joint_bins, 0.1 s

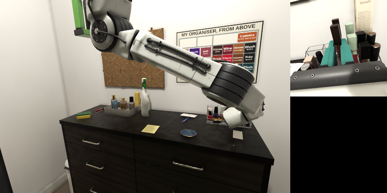R joints 95 66 -110 71 -141 -29 29, 835 -389 115, 100 0 -1, 0 -100 0, 16. Torso joints 561. Base. Camera -86 -313 361, 88 43 -22, 43 -90 -5

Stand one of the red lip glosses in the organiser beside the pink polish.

127 128 126 126 131 126 126 25 129 128 128 128
